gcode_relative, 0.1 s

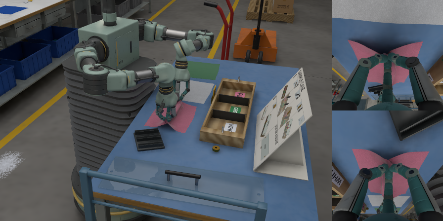R 449 -203 46, -3 19 -98, -95 30 9, 0, tips 0 -6 147, 7 7 147, -5 6 148. L 407 -4 45, 4 -19 -98, 75 66 -10, 0, tips 0 9 147, 3 -5 146, -7 -4 148. Base. Camera 1043 -1383 831, -40 78 -49, 89 46 1

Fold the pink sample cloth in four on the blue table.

T1 G91 G1 X2.9 Y0.6 Z5.6 A0.0 B0.0 C0.0 S10.8
T2 G91 G1 X2.6 Y1.7 Z5.9 A0.0 B0.0 C0.0 S8.5
